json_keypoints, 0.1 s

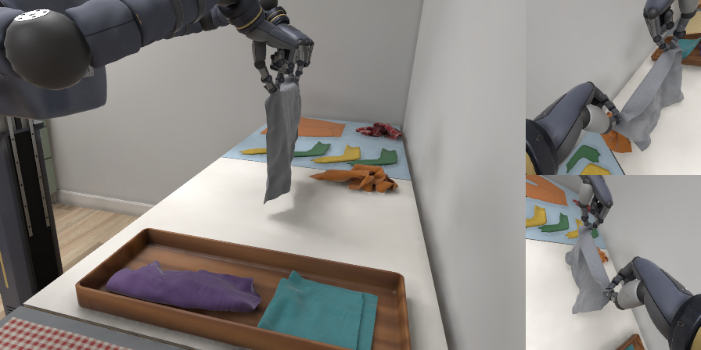R 579 44 303, 6 13 -99, 64 76 14, 0, tips 14 39 123, 16 54 124, 7 45 63, -10 43 56, -22 42 51. L 580 246 304, 12 -9 -99, -90 42 -14, 0, tips 16 -39 124, 16 -53 124, 7 -45 62, -10 -43 56, -22 -42 51. Base. Camera 780 -745 401, -25 91 -34, 96 28 4
{"right": {"points": [571.6, 28.4, 422.2, 572.6, 36.5, 302.1, 585.3, 51.6, 304.9], "thumb": [14.5, 39.2, 123.0], "index": [16.4, 54.3, 124.0], "middle": [6.7, 45.2, 62.7], "ring": [-10.0, 42.7, 55.6], "little": [-22.0, 41.8, 50.8]}, "left": {"points": [566.0, 256.8, 422.3, 571.0, 250.3, 302.1, 588.9, 241.9, 305.0], "thumb": [15.6, -38.9, 123.6], "index": [16.4, -53.4, 124.5], "middle": [6.6, -45.0, 62.5], "ring": [-10.4, -42.7, 55.8], "little": [-21.8, -41.7, 50.6]}, "base": [0.0, 0.0, 0.000]}

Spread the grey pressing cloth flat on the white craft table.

{"right": {"points": [571.9, 27.6, 421.4, 572.8, 35.8, 301.3, 585.6, 50.9, 304.1], "thumb": [16.9, 51.9, 118.1], "index": [18.5, 41.9, 118.8], "middle": [6.6, 44.5, 63.4], "ring": [-10.5, 42.4, 55.8], "little": [-21.6, 41.8, 50.7]}, "left": {"points": [566.4, 256.4, 421.8, 571.2, 250.0, 301.7, 589.2, 241.7, 304.5], "thumb": [16.6, -53.6, 118.4], "index": [18.5, -39.8, 118.8], "middle": [6.5, -44.3, 63.3], "ring": [-10.5, -42.4, 55.9], "little": [-21.4, -41.7, 50.5]}}
